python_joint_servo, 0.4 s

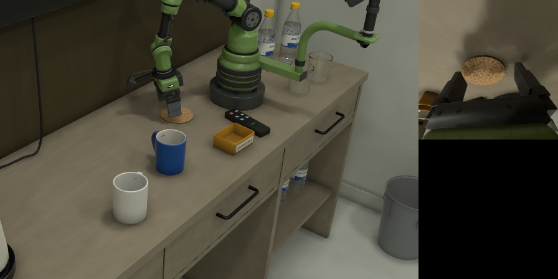R joints 23 55 115 0 24 0, 233 -92 795, -15 10 -98, -57 -82 0, 94. Camera 1606 911 1704, -73 -45 -52, -56 82 8
arm.servo_j([0.401, 0.957, 2.012, -0.003, 0.415, 0.006])
arm.gripper.move(0.094)

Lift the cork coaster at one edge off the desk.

arm.servo_j([0.408, 1.034, 1.988, 0.023, 0.349, 0.015])
